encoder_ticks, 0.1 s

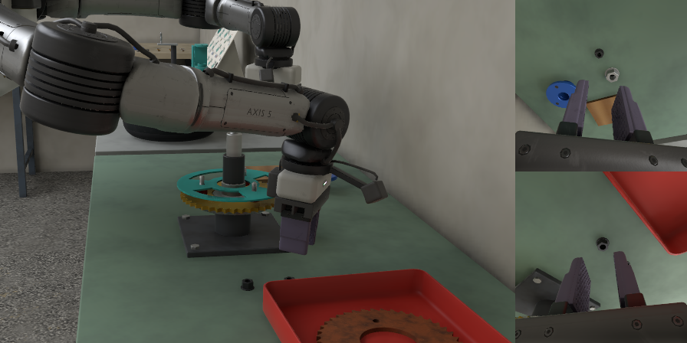R joints 75 53 -90 90 85 -80 -120, 542 -339 72, -7 3 -100, -39 -92 0, 30. L joints 87 21 -93 92 87 -86 -41, 535 44 162, 0 0 -100, -93 38 0, 30. Torso joints 372. Base. Camera 419 -1238 418, 7 96 -27, 100 -6 3
2901,2649,1028,3069,3010,1133,682,30,3038,2291,989,3098,3039,1069,1580,30,372,0,0,2048

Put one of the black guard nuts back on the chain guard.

2875,2637,1024,3041,2994,1161,668,30,3038,2290,989,3097,3039,1069,1579,30,372,0,0,2048
